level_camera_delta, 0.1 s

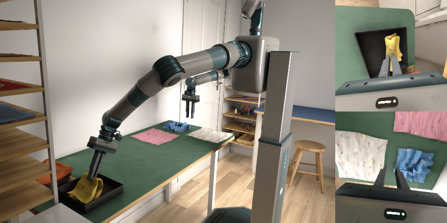R 178 498 1899, 0 100 1, -80 0 60, 30. L -309 539 1006, -28 88 -37, -52 -47 -71, 8. Base. Camera 1396, 1 24 97, 100 -2 0

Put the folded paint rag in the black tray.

R500500500500500500500 L511522515498500501497 B500500500
